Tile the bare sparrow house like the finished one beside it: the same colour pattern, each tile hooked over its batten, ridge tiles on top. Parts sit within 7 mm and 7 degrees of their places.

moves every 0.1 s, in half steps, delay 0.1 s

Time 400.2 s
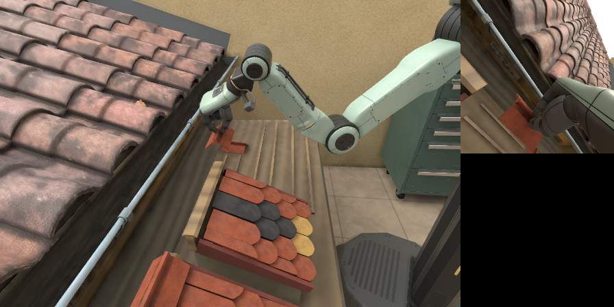C534 R481591427500594534401494515000t519544649i522568650m508554576r486552568e571598416

R491478397
R490480396
R490482396
R490482396
R491484397499502502500
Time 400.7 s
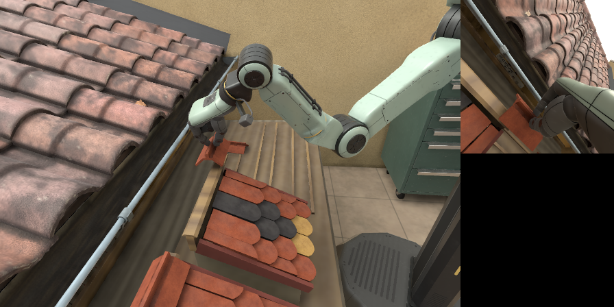C534 R478587401500594535401494516000t519544649i522568650m508554576r486552568e570591403

R491486397
R490488396
R490492396
R490498396
R489504398
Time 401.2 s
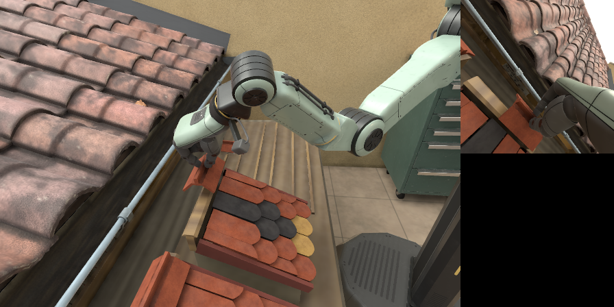C534 R474584372500594535402493517000t519544649i522568650m508554576r486552568e569579387

R491512406
R493528434
R496536464499500502500
R497524486
R500506498498500500500
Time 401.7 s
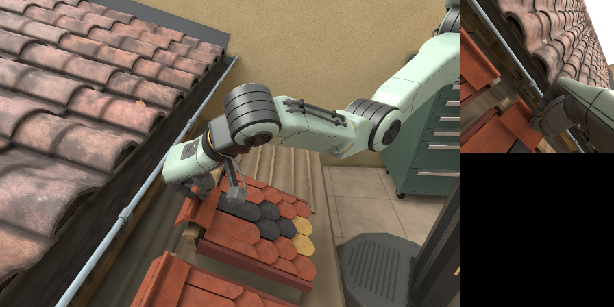C534 R472591354499594535402493517000t520544649i522568650m508554576r486552568e570569376

hold
hold
hold
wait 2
R502498501
hold
